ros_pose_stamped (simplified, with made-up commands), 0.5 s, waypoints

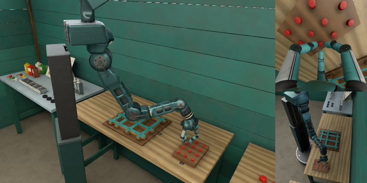R 530 -183 60, -1 0 -100, -74 67 1, 23, tips 0 -20 152, 17 10 152, -17 10 152. Base. Camera -144 -968 836, 36 83 -43, 92 -39 2
pose: {position: {x: 0.5302, y: -0.1826, z: 0.0597}, orientation: {x: 0.408, y: -0.913, z: -0.004, w: 0.003}}
gripper: {position: 0.0235}
thumb: {thumb_x: 0.0000, thumb_y: -0.0202, thumb_z: 0.1523}
index: {index_x: 0.0175, index_y: 0.0101, index_z: 0.1524}
middle: {middle_x: -0.0171, middle_y: 0.0099, middle_z: 0.1523}
base: {forward: 0.0000, left: 0.0000, turn_left: 0.000}

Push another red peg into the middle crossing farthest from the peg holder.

pose: {position: {x: 0.5303, y: -0.1820, z: 0.0482}, orientation: {x: 0.408, y: -0.913, z: 0.000, w: 0.002}}
gripper: {position: 0.0184}
thumb: {thumb_x: 0.0000, thumb_y: -0.0162, thumb_z: 0.1523}
index: {index_x: 0.0145, index_y: 0.0086, index_z: 0.1524}
middle: {middle_x: -0.0141, middle_y: 0.0084, middle_z: 0.1523}
base: {forward: 0.0002, left: 0.0000, turn_left: 0.000}
